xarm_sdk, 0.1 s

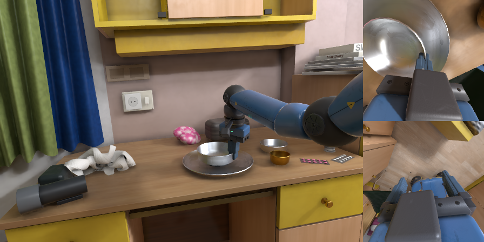R 584 18 758, 0 0 -100, 0 -100 0, 94. L 449 737 772, 15 11 -98, -11 -99 -13, 2. Camera -253 445 1073, 79 58 -21, 58 -81 -7
right.set_servo_cartesian([584.0, 18.4, 757.8, -180.0, 0.0, 0.0])
right.set_gripper_position(850)
left.set_servo_cartesian([448.9, 737.5, 772.3, -172.7, -7.8, -7.3])
left.set_gripper_position(21)

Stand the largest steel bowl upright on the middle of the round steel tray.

right.set_servo_cartesian([584.2, 18.9, 757.6, -180.0, 0.0, 0.0])
left.set_servo_cartesian([448.9, 736.6, 769.9, -172.7, -7.8, -7.3])
left.set_gripper_position(293)
